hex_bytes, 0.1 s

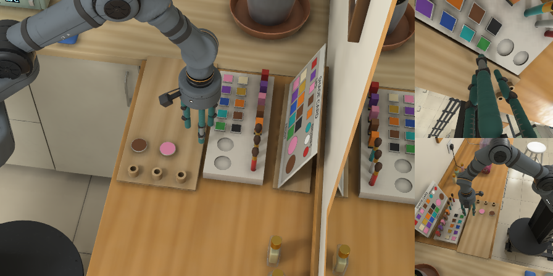R -3 1418 1034, 0 100 1, 92 0 -40, 52. Base. Camera 1477, 1 82 58, 100 -1 0

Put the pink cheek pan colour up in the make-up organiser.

73675580180080080098B800800800
